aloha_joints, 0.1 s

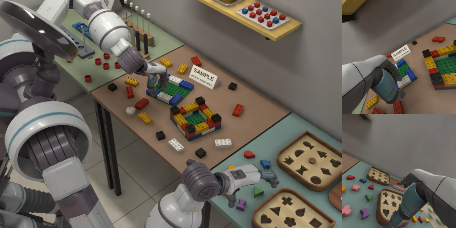R joints 38 30 33 133 38 -90 4, 598 -497 188, 37 -5 -93, 92 -11 38, 119, tips 21 -14 152, 30 130 154, 6 130 155. L joints 135 53 -116 136 47 -87 113, 610 193 95, 4 2 -100, -91 -41 -4, 32, tips 22 -31 153, 30 -83 155, 6 -86 155. Torso joints 380. Base. Camera 4 -1107 1281, 34 65 -68, 89 -46 -1
[2.359, 0.922, -2.032, 2.371, 0.824, -1.518, 1.969, 0.27, 0.022, -0.031, 0.153, 0.030, -0.083, 0.155, 0.006, -0.086, 0.155, 0.659, 0.532, 0.584, 2.326, 0.666, -1.575, 0.063, 1.00, 0.021, -0.014, 0.152, 0.030, 0.130, 0.154, 0.006, 0.130, 0.155, 0.380, 0.000, 0.000, 0.000]

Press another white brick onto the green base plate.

[2.346, 0.810, -1.994, 2.382, 0.876, -1.546, 2.022, 0.34, 0.022, -0.028, 0.153, 0.030, -0.089, 0.155, 0.006, -0.089, 0.155, 0.660, 0.533, 0.585, 2.327, 0.669, -1.576, 0.064, 1.00, 0.021, -0.014, 0.152, 0.030, 0.130, 0.154, 0.006, 0.130, 0.155, 0.378, 0.000, 0.000, 0.000]
